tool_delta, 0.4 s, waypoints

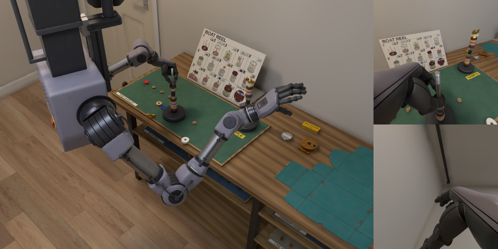R 361 874 1125, 98 18 8, 19 -98 -1, 96, tips 15 -12 123, 26 105 124, 5 106 125, -16 106 122, -40 102 103. L -85 1145 1635, 27 87 -42, -77 -7 -64, 0, tips 15 -35 123, 21 -54 123, 5 -45 63, -12 -43 55, -28 -41 51. Base. Camera 1369, -1 66 75, 100 1 0

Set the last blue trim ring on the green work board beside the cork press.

R500500500i500500500r500500500 L494499510502500500501t502490497i499505498m500500500r500501501l500500500 B500500500
